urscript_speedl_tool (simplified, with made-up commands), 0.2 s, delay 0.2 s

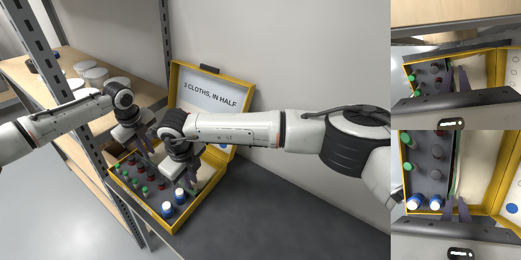R -15 509 334, 11 99 13, 62 -17 76, 15. L -169 509 458, 11 99 14, 62 -17 76, 15. Base. Head 3 41. Camera 557, 0 66 75, 100 0 0

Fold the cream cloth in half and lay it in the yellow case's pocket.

right: speedl(in_tool([0.000, 0.016, -0.065, 0.00, 0.00, 0.00]), a=5)
right: rq_move(226)
left: speedl(in_tool([0.001, 0.017, -0.063, 0.00, 0.00, 0.00]), a=5)
left: rq_move(225)
set_base([0.000, 0.000, 0.00])
set_head([0.00, 0.00])
